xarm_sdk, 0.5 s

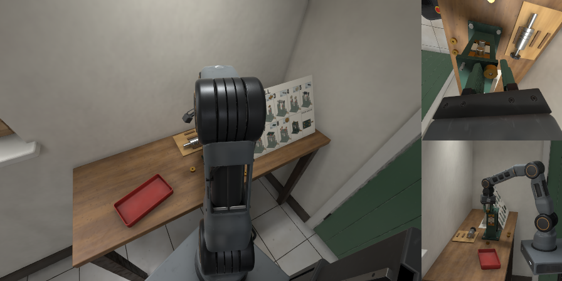R 375 -273 965, 0 -1 -100, 100 7 0, 33. Base. Head -45 46. Camera -3 109 1443, 49 -49 -72, -71 -70 0
arm.set_servo_cartesian([375.1, -272.8, 965.4, -180.0, 0.3, 93.8])
arm.set_gripper_position(301)
base.move(0.0, 0.0, 0.0)
head.move(-45.2, 45.9)

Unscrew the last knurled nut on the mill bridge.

arm.set_servo_cartesian([374.9, -273.0, 965.4, -180.0, 0.3, 52.3])
base.move(-0.1, 0.0, 0.0)
